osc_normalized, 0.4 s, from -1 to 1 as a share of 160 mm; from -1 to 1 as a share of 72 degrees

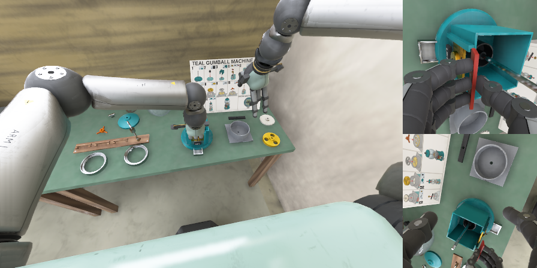R 588 -279 338, 35 -3 -94, -91 -27 -33, 78, tips 0 -49 145, 23 102 129, 0 47 147, -23 102 129. L 563 -61 171, 44 -4 -89, 89 -9 45, 0, tips 0 13 145, 23 -5 144, 0 -4 142, -23 -4 144. Base. Camera 126 -14 726, 59 -10 -80, -17 -99 0

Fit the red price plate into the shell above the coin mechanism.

[0.000, -0.002, 0.000, 0.000, 0.000, 0.000, -0.25, 0.000, 0.000, 0.000, 0.000, 0.000, 0.000, 0.000, 0.000, 0.000, 0.000, 0.000, 0.000, 0.018, -0.047, 0.011, 0.002, -0.004, -0.006, 1.00, 0.000, 0.000, 0.000, 0.000, 0.000, 0.000, 0.000, 0.000, 0.000, 0.000, 0.000, 0.000, 0.000, 0.000, 0.000]
